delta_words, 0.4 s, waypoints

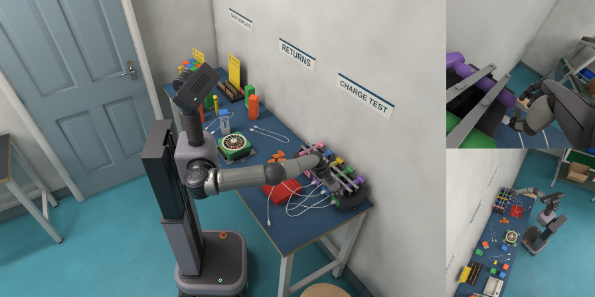R 421 1148 876, 30 95 9, 38 -3 -92, 10, tips 11 24 90, 14 56 93, 6 37 53, -8 35 48. Base. Camera 1260, -6 69 73, 100 9 0

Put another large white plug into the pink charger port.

R left 47 up 58 near 25 tipaway 9 ccw 5 tipright 16 open 5t502496501i500503499m500499508r500498508 B500500500
